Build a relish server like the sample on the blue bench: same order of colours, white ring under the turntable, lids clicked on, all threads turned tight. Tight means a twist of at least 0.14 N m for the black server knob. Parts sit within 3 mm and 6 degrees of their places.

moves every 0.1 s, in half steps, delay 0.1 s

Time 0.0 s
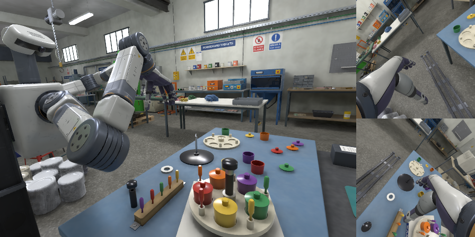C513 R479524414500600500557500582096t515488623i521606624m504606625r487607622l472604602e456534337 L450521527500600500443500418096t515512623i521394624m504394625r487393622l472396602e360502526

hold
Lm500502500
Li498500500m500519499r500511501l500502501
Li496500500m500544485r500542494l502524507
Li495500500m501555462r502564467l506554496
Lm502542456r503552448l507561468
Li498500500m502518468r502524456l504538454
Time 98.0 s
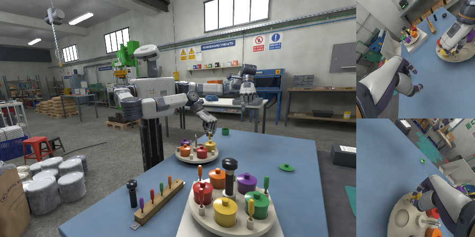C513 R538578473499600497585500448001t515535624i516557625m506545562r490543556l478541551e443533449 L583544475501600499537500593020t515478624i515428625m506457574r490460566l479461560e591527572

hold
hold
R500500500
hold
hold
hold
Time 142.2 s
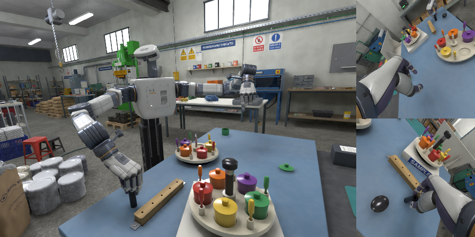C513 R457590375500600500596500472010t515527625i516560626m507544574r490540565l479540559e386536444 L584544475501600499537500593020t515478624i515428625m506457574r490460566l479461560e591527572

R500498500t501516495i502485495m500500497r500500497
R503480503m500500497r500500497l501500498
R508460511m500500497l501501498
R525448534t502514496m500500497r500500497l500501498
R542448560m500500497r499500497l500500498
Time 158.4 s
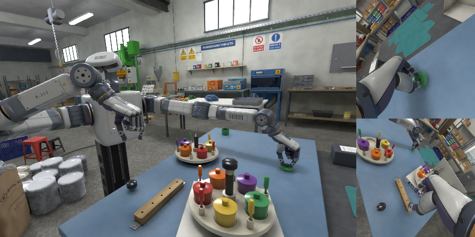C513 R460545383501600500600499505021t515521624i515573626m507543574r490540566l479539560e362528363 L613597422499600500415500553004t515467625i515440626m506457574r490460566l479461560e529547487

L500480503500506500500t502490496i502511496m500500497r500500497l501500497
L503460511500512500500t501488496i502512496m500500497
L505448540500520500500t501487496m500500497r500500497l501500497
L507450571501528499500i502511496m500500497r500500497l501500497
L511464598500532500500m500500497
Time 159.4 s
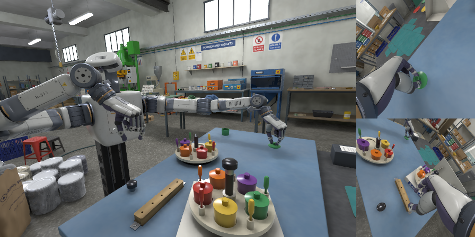C513 R460545383501600500600499505021t515521624i515573626m507543574r490540566l479539560e362528363 L615584455501600500445500584003t515467624i516441625m507456567r491460558l479461553e537547521

L487494613500538503500
L483494611500538503500t502488497m500499498r500499499l500499499
L477494611500540500500
L473494610500540500500
L467494610501538501500r500498499l500499499
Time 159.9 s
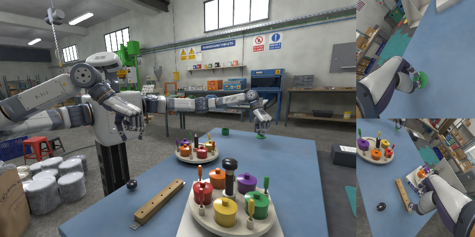C513 R460545383501600500600499505021t515521624i515573626m507543574r490540566l479539560e362528363 L611583484501600500477500597003t516466624i516441625m507455563r490459557l478459551e536548541

L463494606500538503500
L459494604500538503500
L455496603501538501500
L450496601500538500500
L446494600499538501500
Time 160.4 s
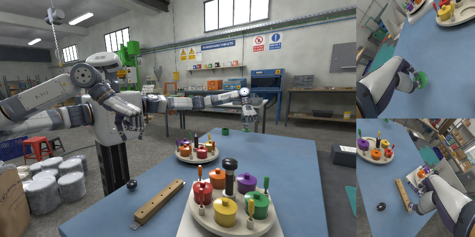C513 R460545383501600500600499505021t515521624i515573626m507543574r490540566l479539560e362528363 L600581512502600500512500599003t516466624i516441625m507455563r490457556l478458551e531547557

L442494598500538503500
L438494594501538501500
L434500592501536501500
L435504585501534501500
L450514563500524503500
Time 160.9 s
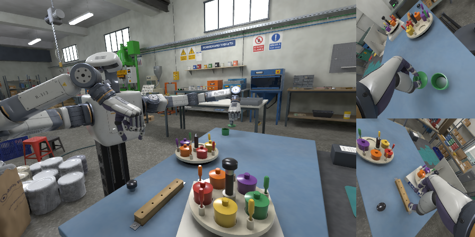C513 R460545383501600500600499505021t515521624i515573626m507543574r490540566l479539560e362528363 L584580537502600499544500590003t516466624i516441625m507455563r490457556l478458551e522542574

L468522539500516503500
L486524517
L497518506
L499508501
L499502501
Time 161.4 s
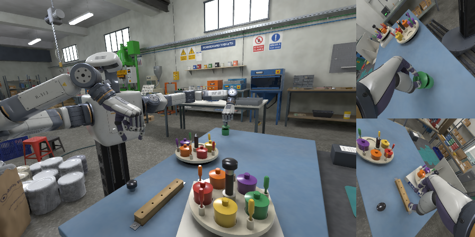C513 R460545383501600500600499505021t515521624i515573626m507543574r490540566l479539560e362528363 L579584544501600499553500585003t516466624i516441625m507455563r490457556l478458551e516536580

hold
hold
L500502500
L499508499
L496514499500500497500
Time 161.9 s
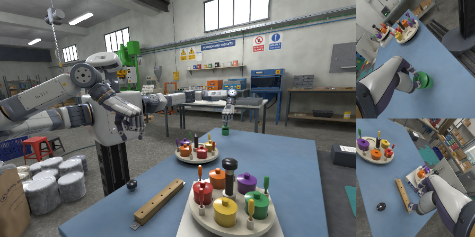C513 R460545383501600500600499505021t515521624i515573626m507543574r490540566l479539560e362528363 L578585544501600499553500585003t516466624i516441625m507455563r490457556l478458551e516536580

L497520500
L500522500
L501522499
L500520500
L500520500
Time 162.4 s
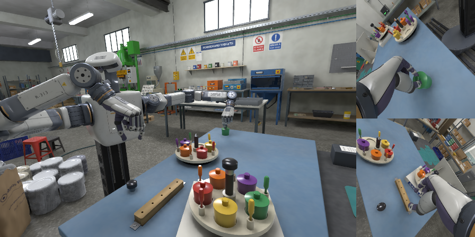C513 R459545383501600500600499505021t515521624i515573626m507543574r490540566l479539560e362528363 L578589544502600499553500585003t516466624i516441625m507455563r490457556l478458551e516536581

hold
L503518500
L503520500
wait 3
L503522500
hold
hold
L504490501
L501474499501502501500
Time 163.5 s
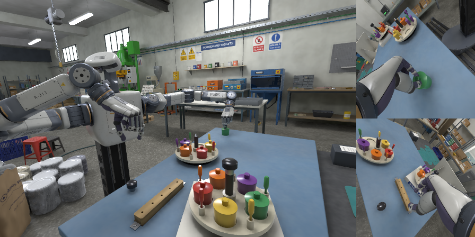C513 R459545383501600500600499505021t515521624i515573626m507543574r490540566l479539560e362528363 L578589544502600499553500585003t516467624i516442625m507455563r490457556l478458551e516535581

L493448490500506500500
L479432476500512500500
L460442453500514500500
L446468430500516500500
L436486420500518500500
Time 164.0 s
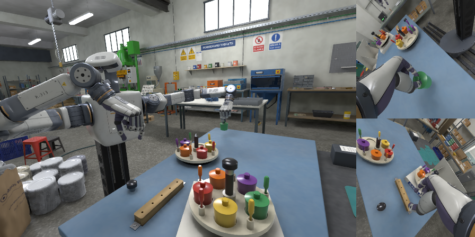C513 R459545383501600500600499505021t515521624i515573626m507543574r490540566l479539560e362528363 L572576537502600499560499580003t516467624i516441625m507455563r490457556l478458551e515534582

L433492414499518501500
L431494414499518501500
L428494411497518500500
L431494411497518500500
L431494411499518501500
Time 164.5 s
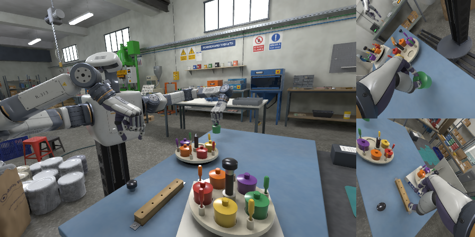C513 R460545383500600500600500505021t515521624i515573626m507543574r490540566l479539560e362528363 L554574514502600499572499569003t516467624i516441625m507455563r490457556l478458551e514533583

L431494411499518501500
L431494411499518501500
L432494413499518501500
L433494414500518500500
L433498417500516500500
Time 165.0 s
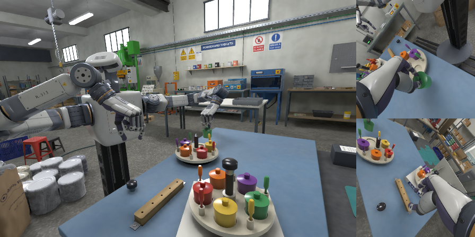C513 R460545383500600500600500505021t515521624i515573626m507543574r490540566l479539560e362528363 L534572489502600499584499555003t516467624i516441625m507455563r490457556l478458551e524545570

L439502423497516500500e532536438
L458514446497512500500e520520458
L476524470e509516478
L490524490500502500500e502510493
L497514497
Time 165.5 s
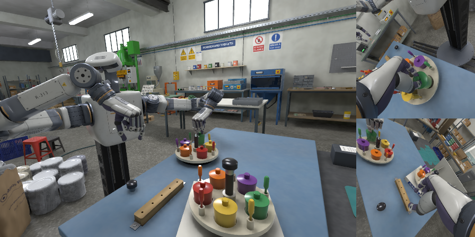C513 R460545383500600500600500505021t515521624i515573626m507543574r490540566l479539560e362528363 L524576476502600498588499547003t516467624i516441625m507455563r490457556l478458551e529551561

L500506500
L500502500
hold
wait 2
L499504501499500501500
L499508501497500503500
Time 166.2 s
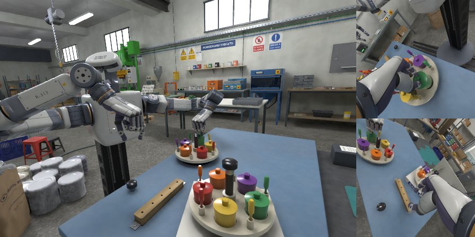C513 R460545383501600500600499505021t515521624i515573626m507543574r490540566l479539560e362528363 L524577476502600498588499547003t516467624i516441625m507455563r490457556l478458551e528551561

L500510503
L500510500
L500510500
L500510500
L500510500
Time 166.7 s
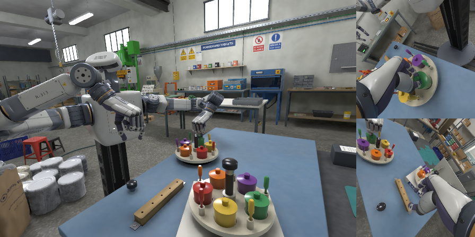C513 R460545383501600500600499505021t515521624i515573626m507543574r490540566l479539560e362528363 L524580476501600496588501547003t516467624i516441625m507455563r490457556l478458551e528551562

L500510500
hold
hold
R499500476 Lt500491497i501509497
R499500450 L500500500t500497499i500503499
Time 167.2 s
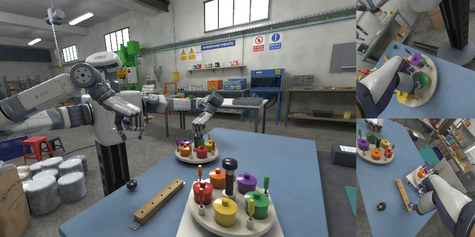C513 R460545383501600500600499505021t515521624i515573626m507543574r490540566l479539560e362528363 L524581477501600496588501547003t516467624i516441625m507455563r490457556l478458551e528552562

R498500426 Lt500501500i500499500
R499500412 Lt500503500i500497500
R497500411 Lt500505500i500495500
R497500422 L500496500t500517500i499482500m500500502r500502504l500501504
R499500442 L500476500500498500500t500522500i499477500m500501507r500501504l500501503
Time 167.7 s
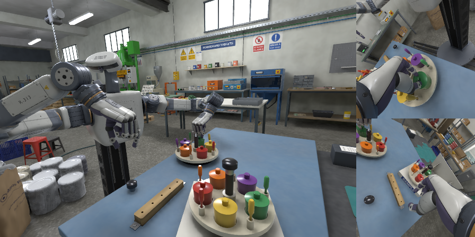C513 R459545364500600501600500505021t515521624i515573626m507543574r490540566l479539560e361530363 L524581477501600496588501547008t515470624i516438625m507455563r490457556l478458551e528552562

R499500462 L497456497499494499500m500500507r500502507l501502506
R499500479 L485452484500484500500i500491500m500500506l500500503
R499498490 L471462470500472500500t500503500m499500505r500500504l500499503
R500500494 L460478456500464500500r500500502l500500502
L453492448500462500500r500500502
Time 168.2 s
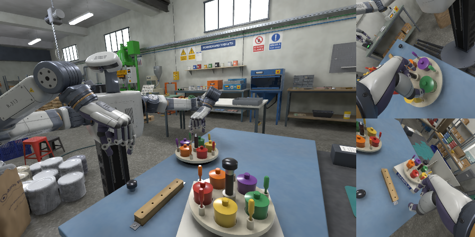C513 R459545355501600500600499505021t515521624i515573626m507543574r490540566l479539560e362531362 L521572473502600496582501557041t515491624i515415625m506456572r490459563l478459556e529550561

L451498447499464501500m500500501
L451500447499464501500r500500502l500500501
L450502448499462501500
L450502448499462501500l501500501e513506465
L450502448500462500500l501501501e516504456
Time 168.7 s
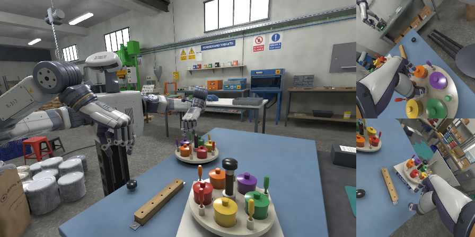C513 R459545354500600500600500505021t515521624i515573626m507543574r490540566l479539560e362531362 L509571460502600497559501581041t515491624i515415625m506456574r490460566l478460559e531553554

L451502447500462500500
L451502447499462501500
L451504447499464501500
L451504447499464501500
L451502447500462500500
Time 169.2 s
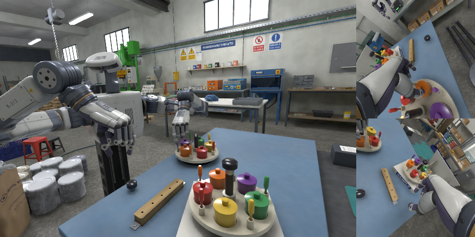C513 R459545354500600500600500505021t515521624i515573626m507543574r490540566l479539560e362531362 L495572446502600498528501596041t515491624i515415625m506456574r490459566l479461560e535555538

R500500500 L451502447500462500500
L448502447499462501500
L450502448499462501500
L451502447500462500500
L451502447501462501500
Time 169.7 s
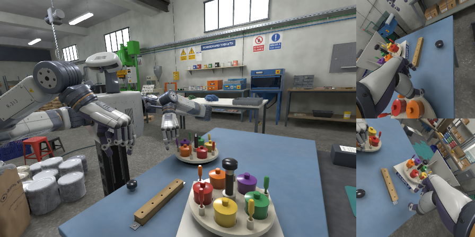C513 R459545355500600500600500505021t515521624i515573626m507543574r490540566l479539560e362531362 L481573430502600499491502600041t515491624i515415625m506456574r490459566l479461560e534556505

R500500500 L451502447500462500500
L451502447500464500500e461480396
L450502448499464501500e462456406
L451502450499464501500e463436416
L450504448500462500500e453432414
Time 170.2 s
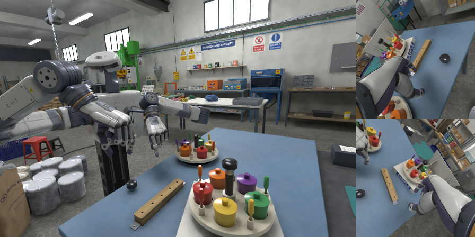C513 R459545355500600500600500505021t515521624i515573626m507543574r490540566l479539560e362531362 L470573418501600500461501592041t515491624i515415625m506456574r490459566l479461560e527551483

L451504447500462500500e446432419
L453508448499464501500e443436430
L454516450499464501500e436440434
L455522451499462501500e432450438
L460536458500464500500e430458445
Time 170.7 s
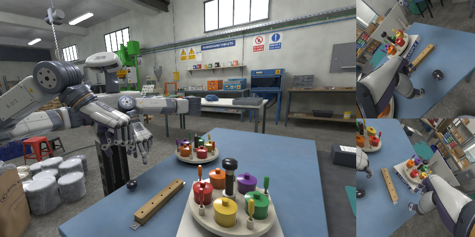C513 R459545355500600500600500505021t515521624i515573626m507543574r490540566l479539560e362531362 L457576404501600500432501574041t515491624i515415625m506456574r490460566l479461560e512534463

L467544466500466500500e440480455
L481540477499474501500
L492532489499484501500
L497524497
L500516500
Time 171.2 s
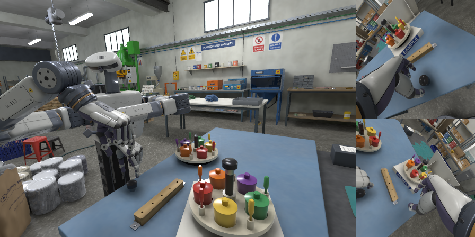C513 R459545355500600500600500505021t515521624i515573626m507543574r490540566l479539560e362531362 L450586396501600500415501553041t515491624i515415625m506456574r490460566l479461560e499532452

hold
L500502500
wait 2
Li500499500m500500501
Lt500505501i502494501m500499512
Lt500512501i505487501m499486535
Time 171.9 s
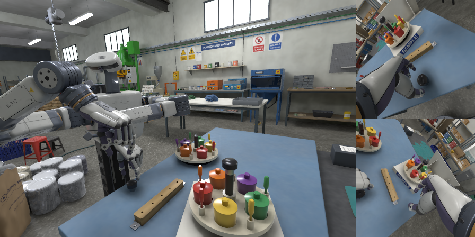C513 R459545355501600500600499505021t515521624i515573626m507543574r490540566l479539560e362531362 L450587396501600500415501553041t515491624i515415625m506456574r490459566l479461560e499532452

Lt500517499i506485500m499463546
Lt500515498i506487498m501443537
Li504492498m502451517
Lm501472503
Lm500490499
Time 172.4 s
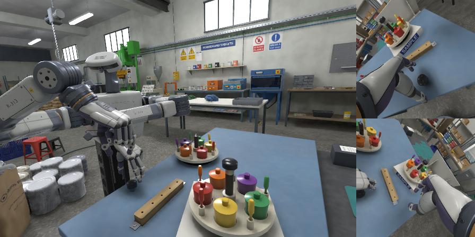C513 R459545355501600500600499505021t515521624i515573626m507543574r490540566l479539560e362531362 L450587396501600500415501553095t515511623i523397625m506404626r490459566l479461560e499532452

Lt500501500
L500510500t500485501i500512501m500511499
L501524499t500489501m500511500
L501536496501500501500t500487501i500513500m500512500
L500538497t500494499i500510499m500512500
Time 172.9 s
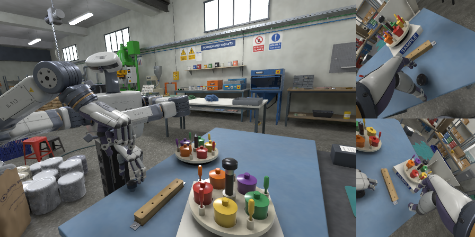C513 R459545355501600500600499505021t515521624i515573626m507543574r490540566l479539560e362531362 L450590396501600500415501553084t515503625i523405626m506403625r490460566l479461560e499534452

L501532499t500495499i500511500m500512500
L500520500t500491499i500513500m500512500
L500510500t500489500i500513500m500512500
Lt500490500i500512500m500512500
Lt500489500i500510500m500512500
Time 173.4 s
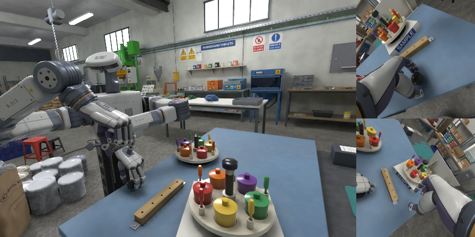C513 R459545355501600500600499505021t515521624i515573626m507543574r490540566l479539560e362531362 L450597396500600500415500553053t515490624i523423625m506421625r490460566l479461560e499538452

Lt500490500i500504500m500505500
Lt500490500i500504500m500504500
Lt500498499m500503499r500500499
Lt501491498i500507499m500507498r500500497l500500498
Lt502484496i499510497m500511496
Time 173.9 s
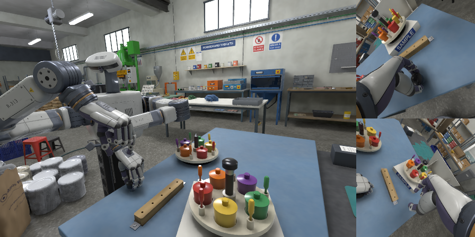C513 R459545355501600500600499505021t515521624i515573626m507543574r490540566l479539560e362531362 L450597396500600500415500553035t515480625i524430626m506430626r490460566l479461560e499538452

Lt502482496m500509496r500500497l501500497
Lt502479495i499511497m500511496r500500497
Ll501499497
Lr500500497
Lm499511497l500500498
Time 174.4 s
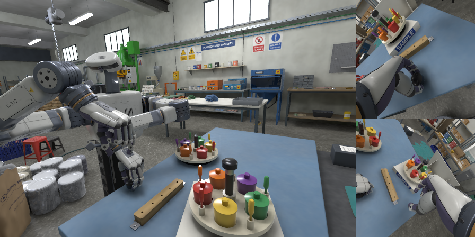C513 R459545355501600500600499505021t515521624i515573626m507543574r490540566l479539560e362531362 L450597396500600500415500553032t515480624i524433625m507432625r491460561l479460555e499538452

Lr499500497l500500498
L501488501
L504468504500498500500e503476503
Re496492501 L520452517500496500500r500499498l500499498
L542444540500492500500
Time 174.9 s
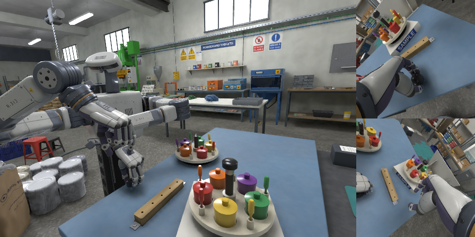C513 R459545354500600500600500505021t515521624i515573626m507543574r490540566l479539560e362531362 L450594396500600500415500553032t515480624i524433625m506433625r490460558l479460553e499536452

L564448560500490500500e559442552
L574454570500490500500e558412566
L580458573500490500500r500499499l500499499e555406577
L578462575500490500500e554424584
L578462575501490499500e554444590
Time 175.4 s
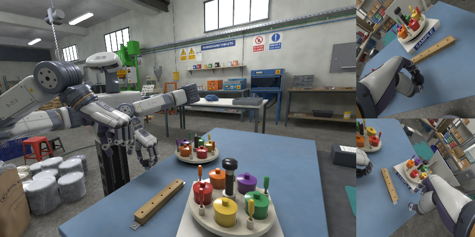C513 R459545355500600500600499505021t515521624i515573626m507543574r490540566l479539560e361530363 L466581411500600499411500546032t515480624i524433625m506433625r490459557l478459551e513519466

L580462573503490500500r500498499e544442597
L580460573503490500500e542450604
L577460573500490500500e541470608
L577462573500490500500
L577462573501490499500
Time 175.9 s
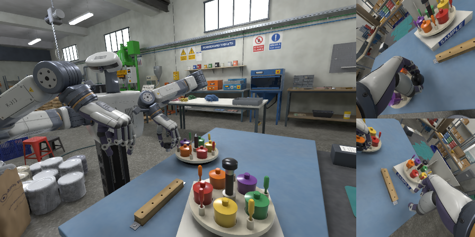C513 R459545355501600500600499505021t515521624i515573626m507543574r490540566l479539560e361530363 L489570432500600499407500537032t515480624i524433625m506433625r490457555l478458550e527506499

L580460573501490499500
L578460572501490499500
L575464572500490500500e508510615
L575466572500488500500
L564480560501492499500
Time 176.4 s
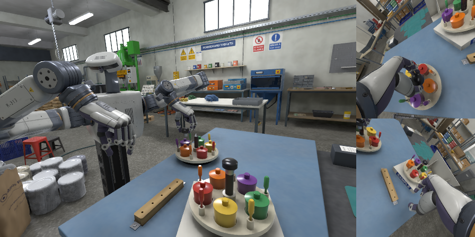C513 R459545355501600500600499505021t515521624i515573626m507543574r490540566l479539560e361530363 L507561450500600499404500529032t515480624i524433625m506433625r490457555l478458550e532508525

L547500543501494499500
L527514524
L511516509
L503510500
hold
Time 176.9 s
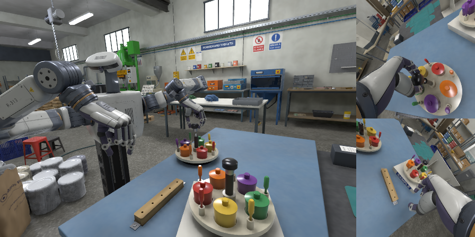C513 R459545355501600500600499505021t515521624i515573626m507543574r490540566l479539560e361530363 L518561460500600499403500524032t515480624i524433625m506433625r490457555l478458550e532513540

hold
hold
L501502499
L503506497
L504508496
L503510497501500501500
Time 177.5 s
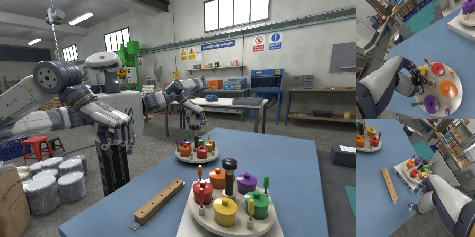C513 R459545355501600500600499505021t515521624i515573626m507543574r490540566l479539560e361530363 L518562459501600500403501524032t515480624i524433625m506433625r490457555l478458550e533514540

L501510499
L500512500
L500510500
L500510500i498511497
L500512500
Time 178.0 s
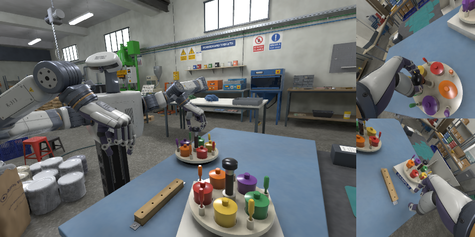C513 R459545355501600500600499505021t515521624i515573626m507543574r490540566l479539560e361530363 L519565459500600500403500524032t515480624i524433625m506433625r490457555l478458550e533515539

hold
L499502499
L499500499
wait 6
L499500499499500499500
L499502499499518499500
L497502497500554500500
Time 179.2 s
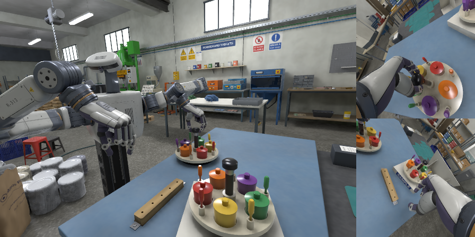C513 R459545355500600500600500505021t515521624i515573626m507543574r490540566l479539560e361530363 L519566459500600500403500524032t515480624i524433625m506433625r490457555l478458550e533516539

L497502497500582500500
L499502499500594500500
L499502499500596500500
L497502497500596500500
L497502497500596500500
